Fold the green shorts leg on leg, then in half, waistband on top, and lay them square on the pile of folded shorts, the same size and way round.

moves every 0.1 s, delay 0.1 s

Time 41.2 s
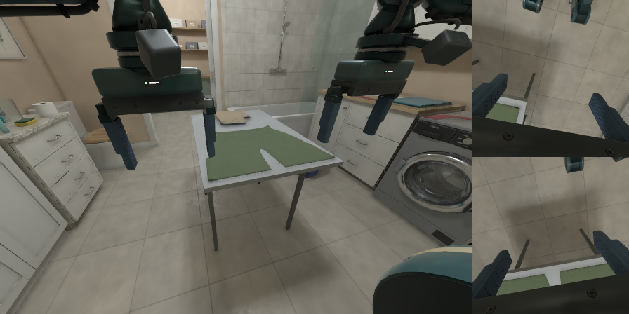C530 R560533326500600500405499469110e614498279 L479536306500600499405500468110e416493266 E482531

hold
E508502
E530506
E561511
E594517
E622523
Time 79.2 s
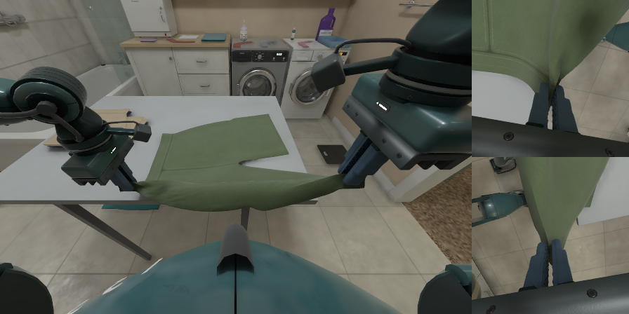C544 R547549290500600500499500600007e619510281 L442580304500600500501500400007e378517264 E500545

R500496497 L500499497
hold
hold
hold
hold
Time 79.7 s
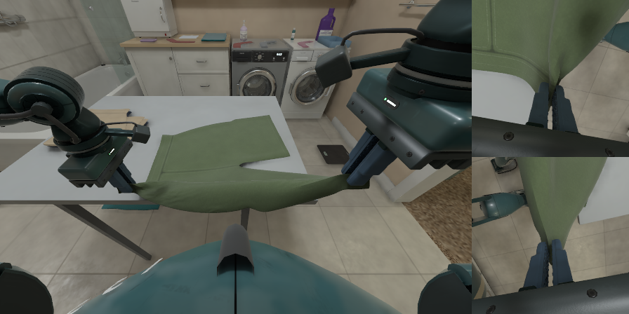C544 R547547289500600500499500600007e619508280 L442579303500600500501500400007e378518263 E500545

hold
hold
R500499505 L500498503
R500498511 L500496506
R500497514 L500495508
R500497513 L499495508
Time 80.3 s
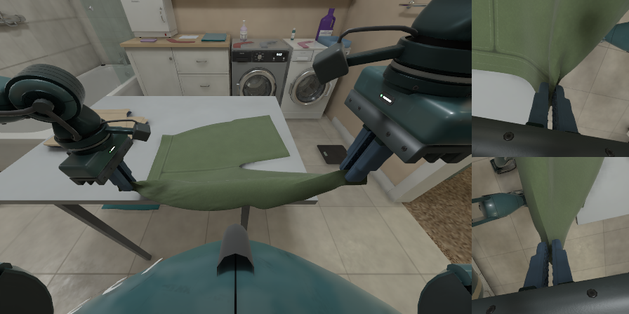C544 R547547291500600500499500600007e619509281 L442578304500600500501500400007e378517264 E500545

R499498513 L499495508
R499498513 L499495508
R500497513 L500495508
R500497514 L500495508
R500497514 L500495508
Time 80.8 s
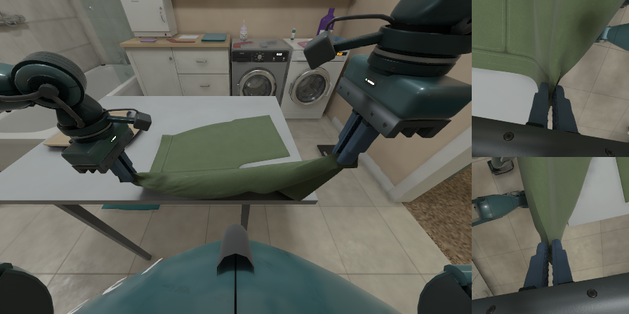C544 R546546298500600500499500600007e617509283 L441576309500600500501500400007e380516266 E500545

R499498513 L499495508
R499498513 L499495507
R500497512 L500495507
R500498508 L500497505
hold
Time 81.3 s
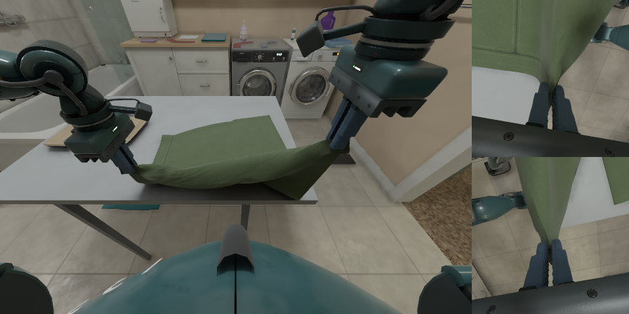C544 R546544305500600500499500600007e615510286 L441573313500600500501500400007e381514268 E500545

hold
hold
hold
hold
B502500500
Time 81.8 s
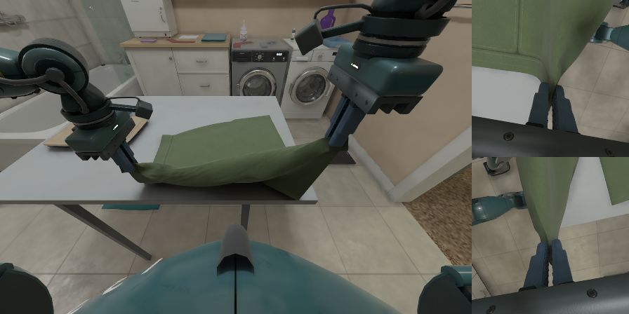C544 R546544306500600500499500600007e615510286 L441573313500600500501500400007e381514268 E500545

B504500500
B506500500
B507500500
B508500500
B509500500
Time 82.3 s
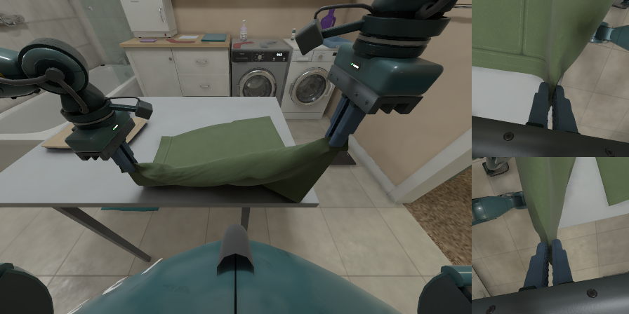C544 R546544306500600500499500600007e615510285 L441573313500600500501500400007e381514267 E500545

B509500500
B510500500
B510500500
B510500500
B510500500
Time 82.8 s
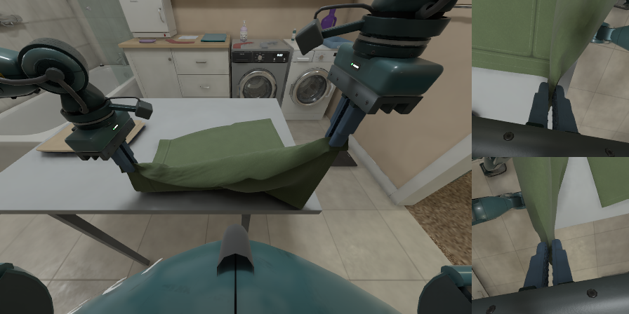C544 R546544306500600500499500600007e615510285 L441573313500600500501500400007e381514267 E500545

B510500500
B509500500
B508500500
B506500500
B505500500
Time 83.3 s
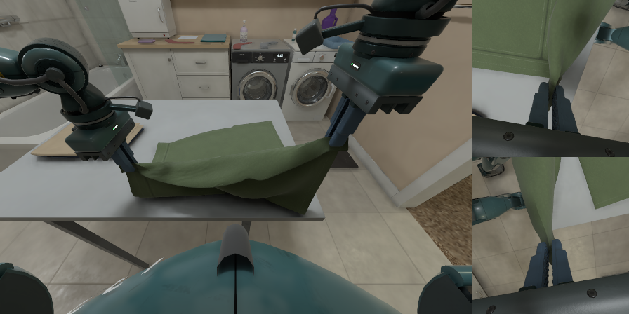C544 R546544306500600500499500600007e615510285 L441573313500600500501500400007e381514267 E500545

hold
B502500500
hold
hold
hold
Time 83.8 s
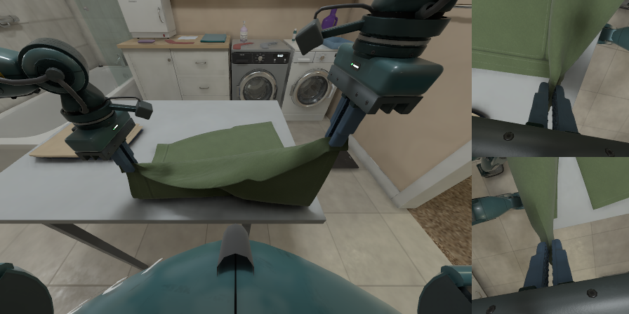C544 R546544306500600500499500600007e615510286 L441573313500600500501500400007e381514268 E500545

hold
hold
hold
hold
hold
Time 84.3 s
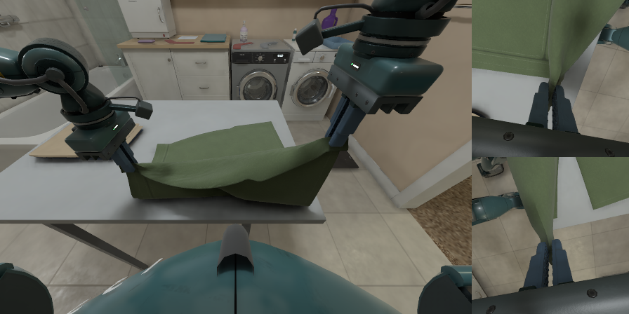C544 R546544306500600500499500600007e615510286 L441573313500600500501500400007e381514268 E500545

hold
hold
hold
hold
hold
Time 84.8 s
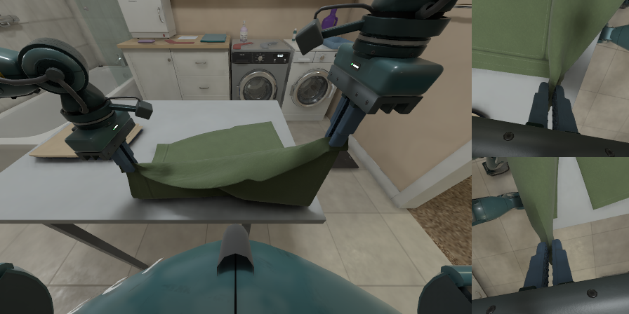C544 R546544306500600500499500600007e615510286 L441573313500600500501500400007e381514268 E500545

hold
hold
hold
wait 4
R499500509 L500500503
R498501518499499500500 L499499506499500500500
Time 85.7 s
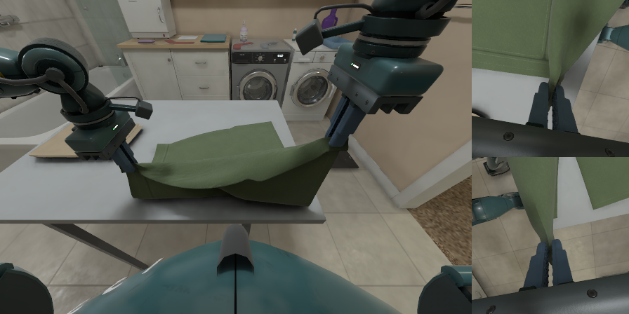C544 R546544306500600500499500600007e615510286 L441573313500600500501500400007e381514268 E500545

R498502522498499500500 L499499508498499500500
R498501522498499500500 L499499508
R498500521 L499499507499499500500
R498501521499499500500 L499499507499500500500
R498501521499499500500e492495505 L499499507498500500500
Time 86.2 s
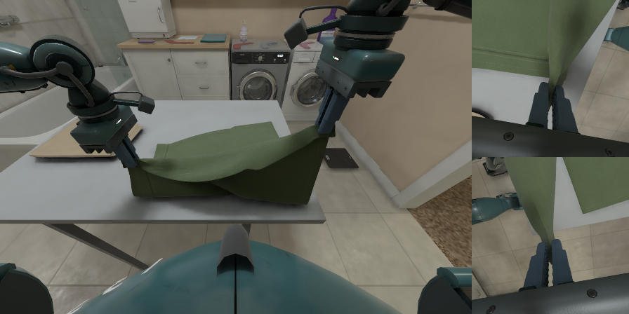C544 R545545317500600497498503600007e611511290 L441573317500600498502498400007e382513270 E500545

R498501521499499500500e492491502 L500499507
R498501521499499500500e491494504 L499499508499499500500
R498502521499498500500e491499507 L499500508499499500500
R499505521499499500500 L499501508498499500500
R499508521498499501500 L500503507
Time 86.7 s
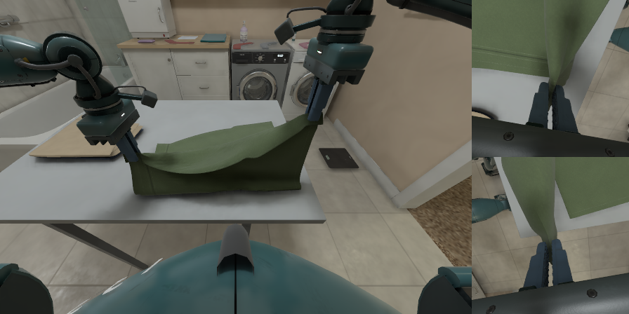C544 R544546328500600495495505600007e606509294 L440572321500600495503495400007e384513273 E500545

R499510521 L500503507499500500500
R498511521499500500500 L500503508499500500500
R498510520499500500500 L499503508
R499510520 L499504508499499500500
R499510520499499500500 L500504508498499500500
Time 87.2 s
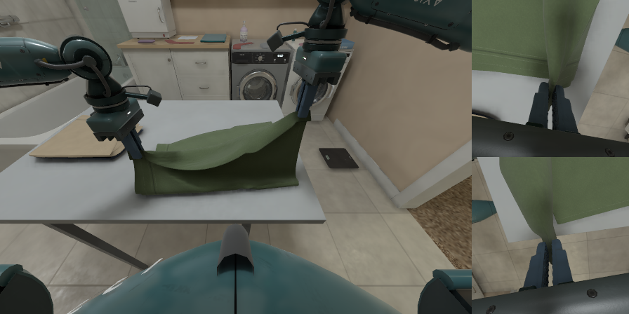C544 R543551339500600492495508600007e601512299 L440574325500600493504493400007e386513276 E500545

R498510520 L500503508
R498511521499500500500 L499503507499500500500
R499510519499500500500 L499503507499500500500
R500506512
hold
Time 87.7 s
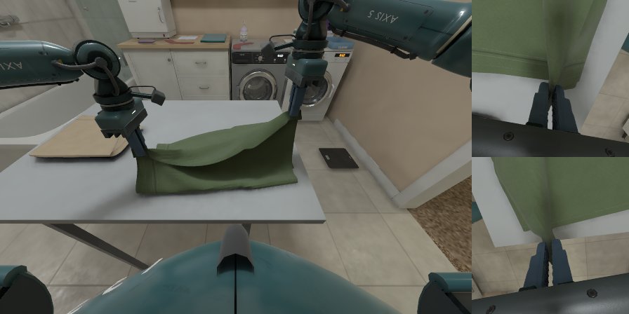C544 R543556349500599490494510599007e595515304 L440576329501600490504490401007e389513280 E500545

R500500500500500500500
hold
hold
hold
hold
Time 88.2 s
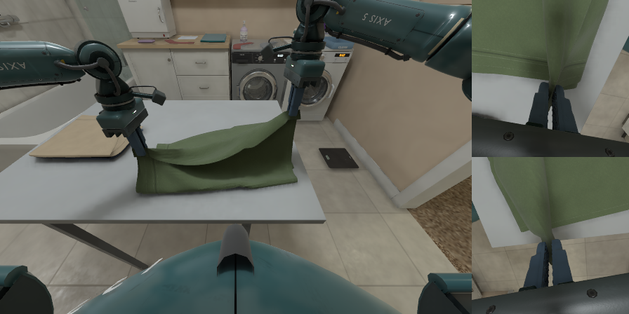C544 R543557351500599489494511599007e594515304 L440576329501599490505490401007e389513280 E500545

R501499499 L502500501 B500500501
R503499499500501500500 L503500502 B500500504
R506499498 L505500503500501500500 B500500507
R508500498500502500500 L507500504500502500500 B500500509
R511500497500503500500 L509499505500503500500 B500500511
R512500496500503500500 L510499506500503500500 B500500513
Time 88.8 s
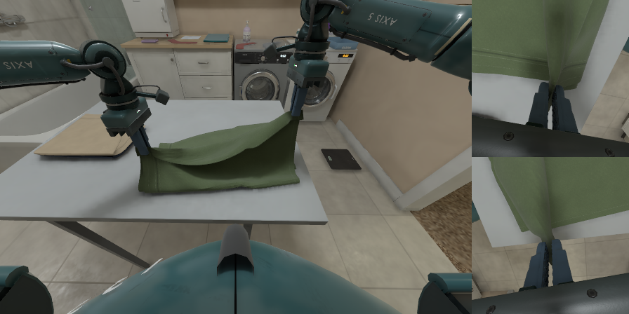C544 R545557351500599489495511599007e596516303 L442576331500599490503490401007e390513282 E500545

R514500495500503500500 L512500506500503500500 B500500515
R515500494500503500500 L513500507500504500500e512494510 B500500517
R517499494500504500500 L515500508500504500500 B500500519
R518499493500504500500 L516500508500504500500 B500500521
R519500492500504500500 L517500508500504500500 B500500522
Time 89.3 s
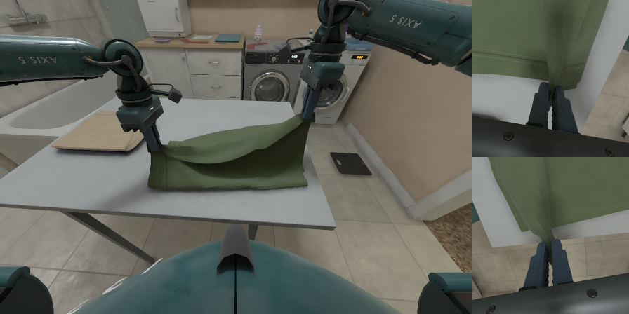C544 R553557348499599490502510599007e603516299 L448576334500599490497490401007e396511287 E500545

R519500492500504500500e515499488 L517499508500505500500 B500500522
R520499491500505500500 L518499508500505500500 B500500523
R520500490500505500500 L519500508500504500500 B500500524
R520500490500505499500 L520500507500504500500 B500500524
R519500491500505499500 L519500507500505500500 B500500523
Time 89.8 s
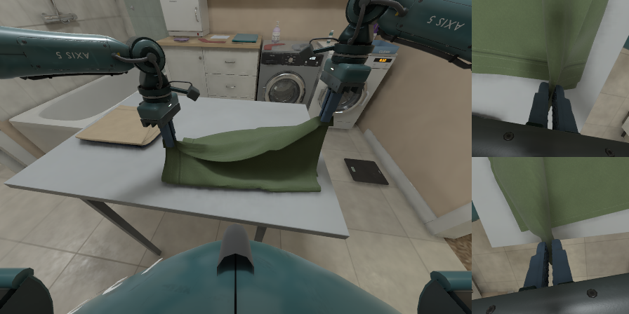C544 R563557343498599490510510599007e612517293 L458576339499599489489489401007e404511294 E500545

R519500490499505500500 L518500506500505500500 B500500523
R518500490499504500500 L518500506501505500500 B500500522
R517499490500504500500 L518500506501504500500 B500500521
R516499490500504500500 L517500505500504500500 B500500520
R515500491500504500500 L515500504500504500500 B500500519
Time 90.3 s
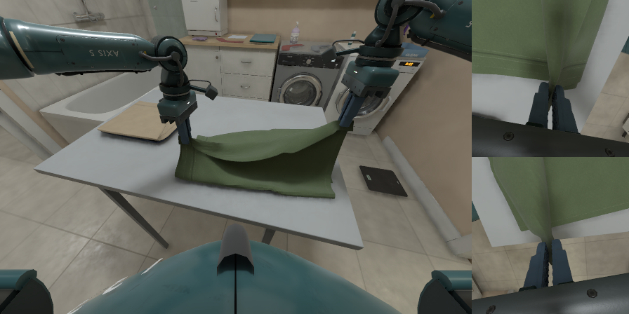C544 R573557338498599490518511598007e619519286 L468576342498599490480490403007e413511299 E500545

R513500491500503500500 L514500504500503500500 B500500517
R511500492500503500500 L513499504500503500500 B500500515
R510500493500503500500 L511500503500503500500 B500500513
R509500495500502500500 L509500502500502500500e508498502 B500500511
R506499496500501500500 L506500501e507497501 B500500509
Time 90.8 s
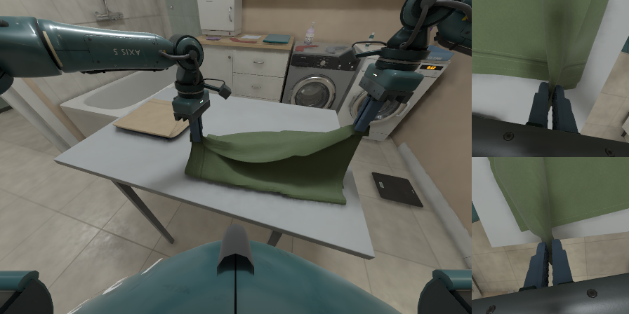C544 R580557333497599490524511596007e624521280 L475576344497599490474489404007e419511303 E500545

R504499497500501500500 L505499501500501500500 B500500507
R503500498
L501500500
hold
hold
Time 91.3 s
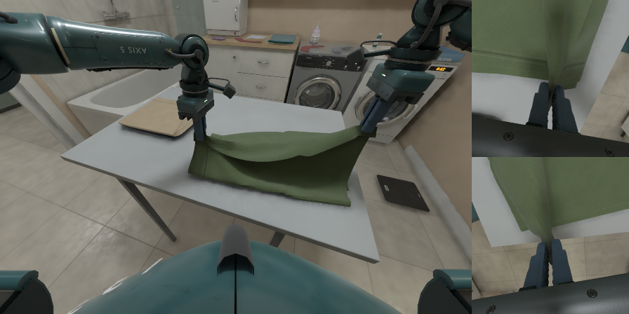C544 R582557332497599490526511596007e625521278 L478576345497599490472489404007e421510303 E500545

hold
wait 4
R502504506 L501501503
R503509512499500500500 L502503506499500500500
R503512515 L502504508498499501500
R503511514499500501500 L502504508
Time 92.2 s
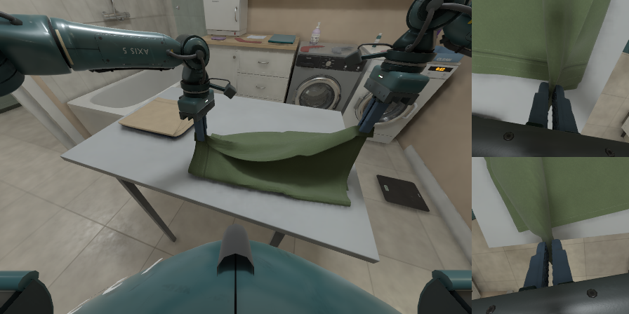C544 R583559335497599489526511596007e625522280 L478576346497599489473489404007e422511304 E500545

R504511514 L501504507499500501500
R504511514499499500500 L501504507499500500500
R504511514499499500500 L501504507498499500500
R503510514499500500500 L502504508
R503511514499500500500 L502504508499500501500
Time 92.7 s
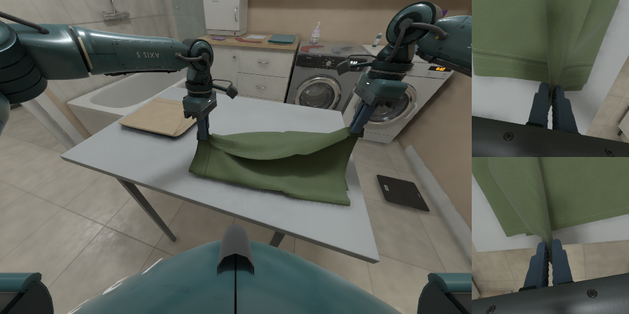C544 R585565342496599487525513596007e622523284 L479579350496599486474486404007e427514306 E500545

R503511515499500501500 L502504507499500501500
R504511514499500501500 L502504507499499501500
R504511514499500500500 L502504507499499501500
R503511514499499500500 L501503507
R503511514 L501504507499500500500
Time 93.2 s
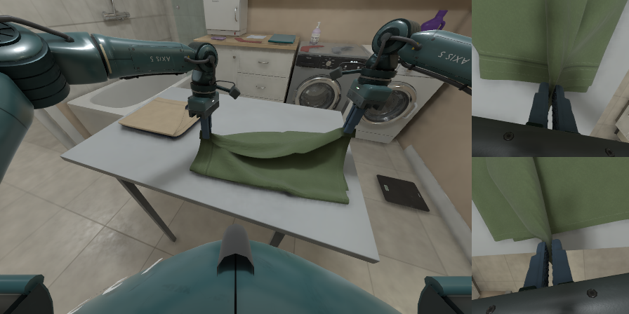C544 R586571350495599485525516596007e618525289 L480581354495599484475483405007e431516308 E500545

R503511514499500500500 L502504508498499500500
R504512514 L502504507
R503511513499500500500 L502504506499500501500
R503510511 L501506505499500501500
R503511511500499501500 L501507505498500501500
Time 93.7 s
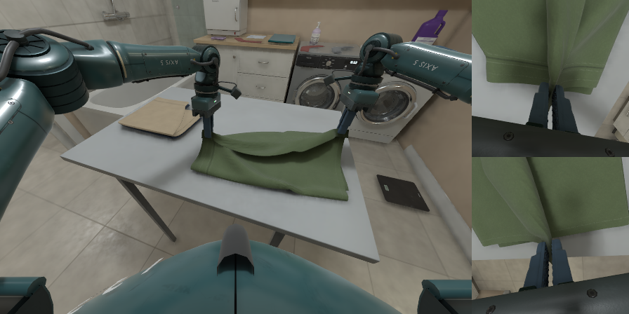C544 R588577356495598483524518595007e613528295 L481583357495598482476481405007e436519310 E500545

R503512511 L501506505
R502511511499500500500 L502506505499499500500
R502511510499500500500 L501507505499499501500
R503511510 L501507505498500501500
R504512510 L502506505
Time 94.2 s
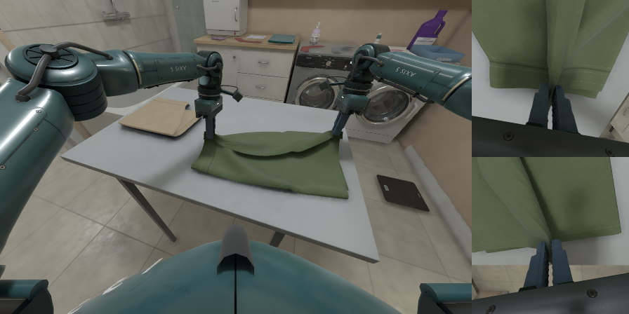C544 R590583363494598482523519595007e608530299 L482586361493598479477478405007e441523312 E500545

R503511511499499500500 L502506505499499500500
R502511511 L501506505499499501500
R502511511 L501506504498500501500
R503511510500500501500 L501506504
R502507506
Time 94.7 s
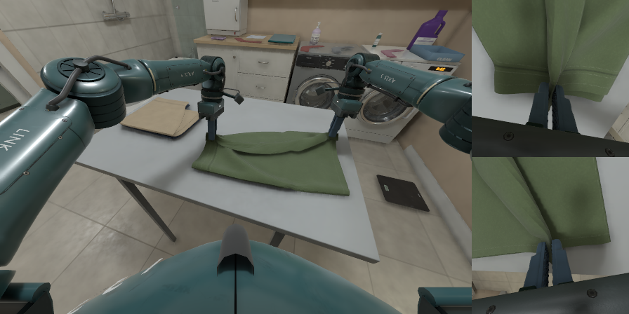C544 R591589368495598480522520595007e601534304 L482590363492597476478475406007e447528313 E500545

R500502502500500500500
hold
L500500500
hold
hold
R501501502 L500501501
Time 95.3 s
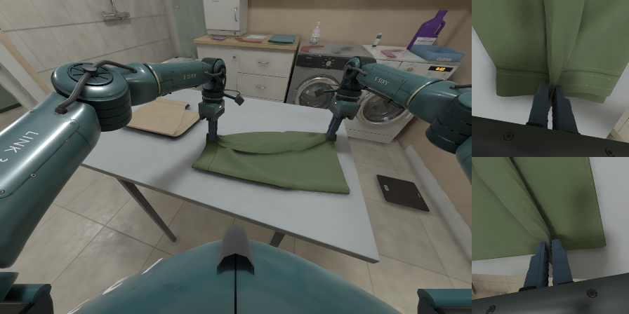C544 R592591370494598480522521595007e598535306 L483591364492597476478475406007e448529313 E500545

R501503503501500500500 L500503502
R501504504 L500504503
R501504504501500499500 L499503503501499500500
R500503504502500499500 L499503502
R501503503 L499503502501500500500
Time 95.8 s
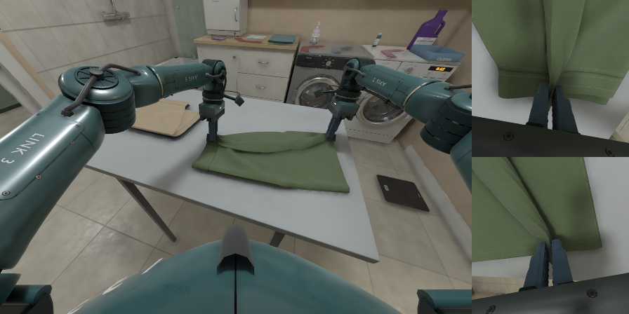C544 R592592371494598481522519596007e597536307 L483592365493597476478475406007e449530313 E500545

R502503503 L499503502
R501504504501500500500 L499503502501500499500
R501504504502500499500 L499503502
R501503504 L499503502501500500500
L500502502
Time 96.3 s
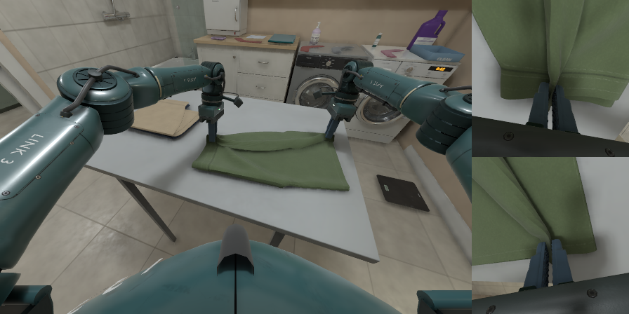C544 R592594373495599484522517596007e596537307 L482594366494597478478477405007e448531313 E500545

R500501501
L500500500
hold
R500500500501500500509 L500500500501500500509
R501500502 L500500502502500499500
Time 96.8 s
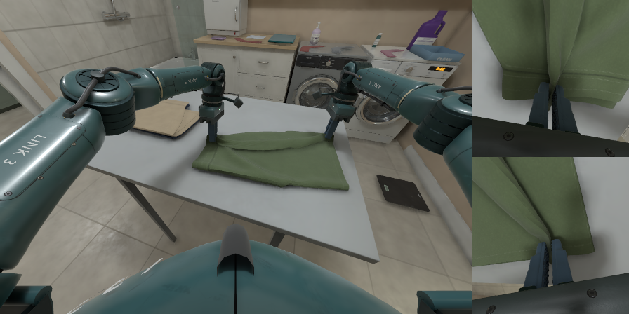C544 R593595374496599485522516596007e596537307 L482594366493597478478477405007e449531313 E500545

R501499505502500499517 L501500504502500499517
R500500506503500499500 L502500505502500499500
R501500505503500499510 L502500505503500499510
R502499505502500500500 L501499505503500499500
R501499505502500500510 L501499506503500499510
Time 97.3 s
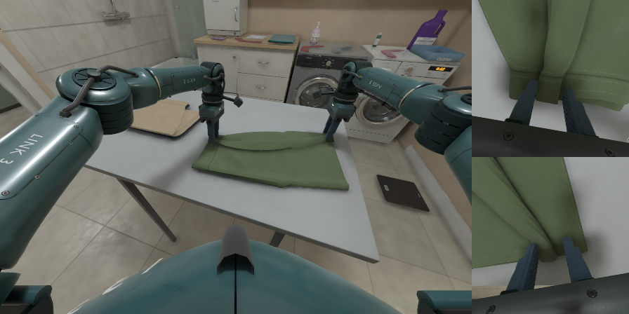C544 R593595376497599489523512597034e596537307 L483594368495598483478482404035e448530313 E500545

R501500505503500499500 L502500506503500499500
R502500505503500499511 L502500505503500499510
R501500505503500499500 L501500505503500499500
R501500505503500499510 L501500505503500499510
R502500505502500499500 L501500505503500499500
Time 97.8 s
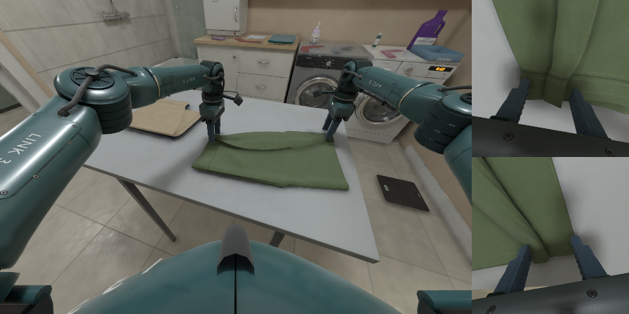C544 R594594379498600494523507597058e596537307 L483594371497599488477488403057e448530313 E500545

R502500506502500499510 L501499505503500500510
R500500506503500499500 L501499506503500499500
R501500504 L501500505503500499500
R501500502
R500500501501500500500 L500500501
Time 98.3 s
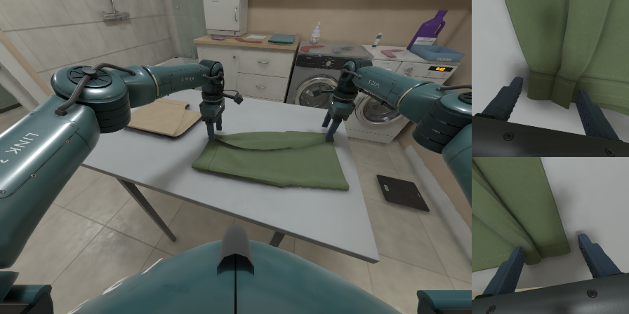C544 R595594381500600498523503597072e595536308 L484594374498600493477493403072e447530313 E500545

hold
hold
R499498500 L501500502
R499497499 L502501504501500500500
R500496498 L503501505
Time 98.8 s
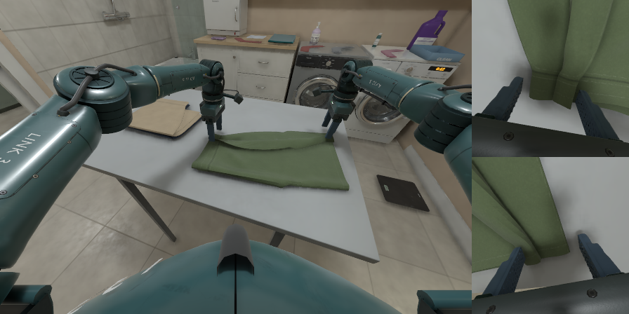C544 R594594381500600498523502597072e596536307 L484594375498600494477493403072e448530313 E500545

R500496497 L503500506502500499500
R499496497 L503500506
R499496497 L502500506
R499498496 L503501505501500500500
R498499494 L503501505502500500500
